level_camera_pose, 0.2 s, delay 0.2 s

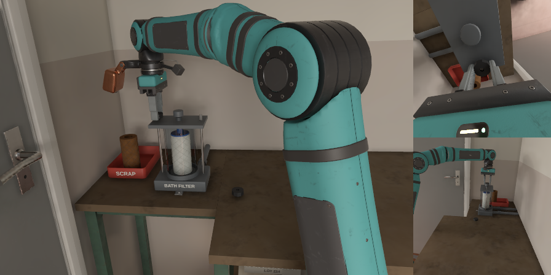R -158 241 868, 0 100 0, -17 0 -99, 32. Camera 469, -1 35 94, 100 4 0
R460560467500600500483500401032

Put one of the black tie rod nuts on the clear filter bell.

R461560467500600500405500468000
